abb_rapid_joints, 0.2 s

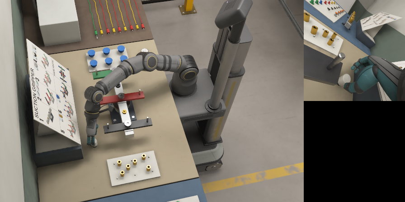R joints -2 54 47 47 -15 59 -37, 580 295 888, -1 0 -100, 41 91 0, 39, tips 12 14 104, 20 65 105, 5 65 105. Torso joints 391. Base. Camera 602 1211 2491, -17 -54 -82, -97 23 5
MoveAbsJ [-1.9,53.6,47.2,47.3,-14.5,59.4,-37.1], vmax, fine, tool0;
g_MoveTo 38.6;
Set_thumb [12.4,14.1,104.2];
Set_index [20.2,65.3,105.0];
Set_middle [5.1,65.4,105.3];
Set_torso [390.8];
Set_base [0.0,0.0,0.0];

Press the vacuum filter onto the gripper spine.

MoveAbsJ [-1.3,53.6,47.7,48.6,-15.0,58.4,-37.0], vmax, fine, tool0;
g_MoveTo 38.3;
Set_thumb [12.2,13.9,104.2];
Set_index [20.2,65.5,105.0];
Set_middle [5.1,65.3,104.5];
